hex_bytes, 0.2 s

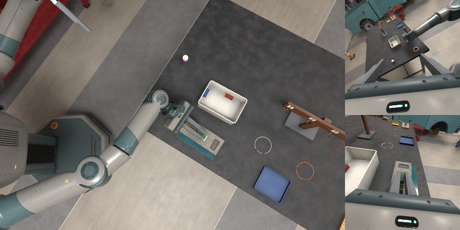R 118 939 92, 71 53 -47, -55 0 -84, 14. L -242 642 466, 65 59 -48, -71 24 -66, 128. Camera 978, -1 98 19, 100 1 0

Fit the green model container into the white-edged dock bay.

7F6802807800800800EF1800800800800800800000
